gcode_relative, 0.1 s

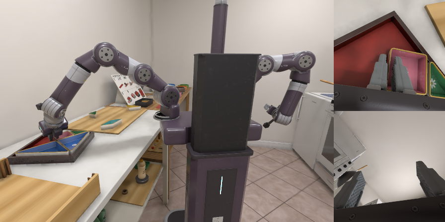R 192 -495 88, 88 -47 -8, 46 77 44, 94. L 34 711 47, 55 39 -74, 66 -75 9, 14. Base. Camera -769 286 382, 95 -12 -27, -12 -99 0

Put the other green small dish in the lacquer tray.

T2 G91 G1 X0.0 Y0.6 Z2.5
